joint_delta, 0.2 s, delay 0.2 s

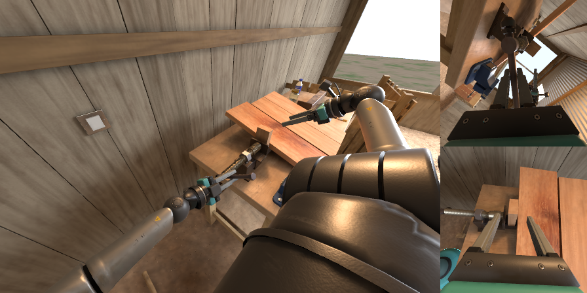R joints -39 48 82 82 -89 81 -49, 219 -638 269, 79 -1 -62, -1 -100 1, 60. L joints 48 -4 -93 75 -53 11 51, 265 -348 145, -8 -97 -21, 65 -21 73, 14. Torso joints 389. Camera 68 -62 569, 52 -56 -64, -73 -68 0

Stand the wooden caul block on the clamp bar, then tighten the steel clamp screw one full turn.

R500500500499500500500500 L480481487465359527261496
